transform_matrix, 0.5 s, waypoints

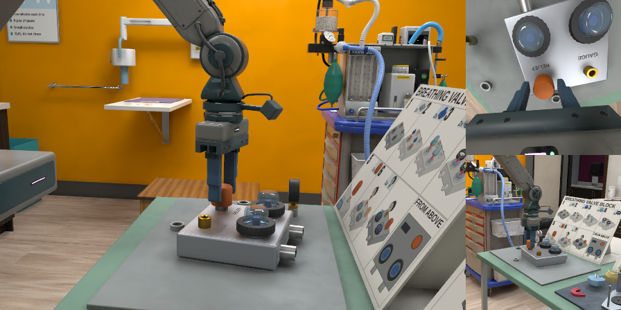R 566 10 82, 0 0 -100, -33 -94 0, 48. Base. Camera 642 -716 290, -8 98 -20, 100 9 3
matrix: 0.945 -0.328 0.004 0.566 -0.328 -0.945 0.001 0.010 0.003 -0.002 -1.000 0.082; gripper: 0.048
base: 0.000 0.000 0.000

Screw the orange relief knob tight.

matrix: 0.705 0.710 0.002 0.565 0.710 -0.705 -0.003 0.010 -0.001 0.004 -1.000 0.081
